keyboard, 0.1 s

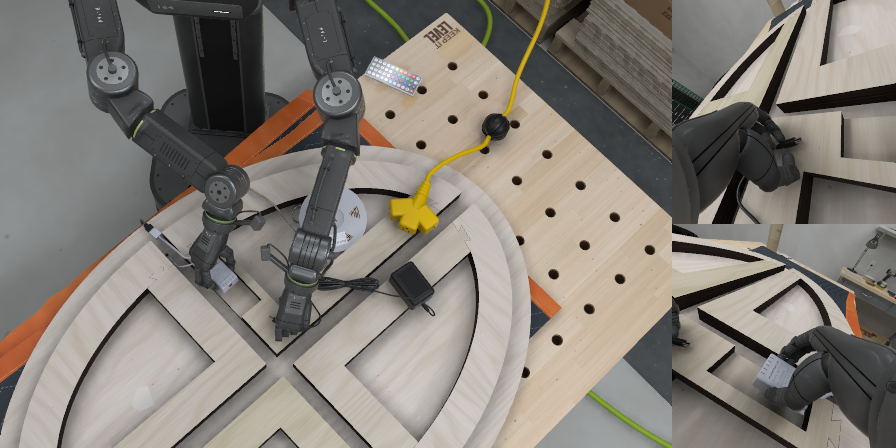R -126 1565 537, 24 94 -23, -68 -1 -74, 34, tips 13 15 104, 20 62 106, 5 61 105, -9 36 47, -18 35 42. L -7 1597 453, -14 99 2, 15 0 99, 8, tips 15 -25 90, 15 -54 92, 6 -36 62, -8 -34 55, -18 -33 50. Camera 1643, 6 92 38, 100 -6 0

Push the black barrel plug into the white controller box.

R> x15 L> r1
